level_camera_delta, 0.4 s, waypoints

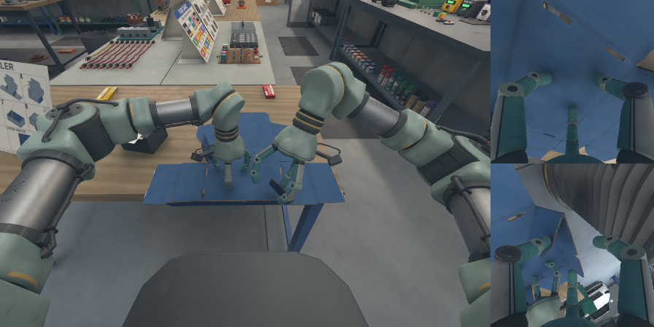R 69 384 295, -37 87 -34, -63 -50 -59, 74, tips 0 -46 147, 38 22 146, -38 22 146. L -46 473 411, 1 100 0, -87 1 49, 72, tips 0 43 146, 38 -22 146, -38 -22 146. Base. Head 0 46. Camera 490, 0 72 69, 100 0 0

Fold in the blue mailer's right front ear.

R482513465500470500499t500503500i500500500m500500500 L499515499500500501506t500502501i500498503m497495502 B500500500
